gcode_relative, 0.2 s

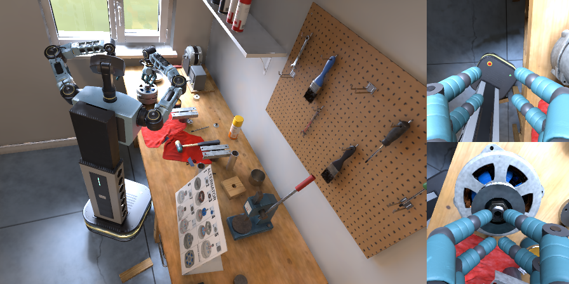R 500 -25 164, 0 0 -100, 91 -42 0, 12, tips 18 -14 130, 19 14 130, -19 8 128, -19 -9 128. L 398 181 200, 2 2 -100, 51 -86 0, 36, tips 19 26 131, 19 -26 131, -19 -26 131, -19 25 131. Base. Camera -919 -617 1281, 69 3 -72, 24 -95 19

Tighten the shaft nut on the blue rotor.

T1 G91 G1 X-0.3 Y0.1 Z-8.3 A0.0 B0.0 C0.0 S0.0
T1 M100 (thumb) 0.0 1.3 -0.5
T1 M100 (index) 0.0 -1.2 -0.5
T2 G91 G1 X-0.5 Y0.0 Z0.2 A0.0 B0.0 C0.0 S35.9
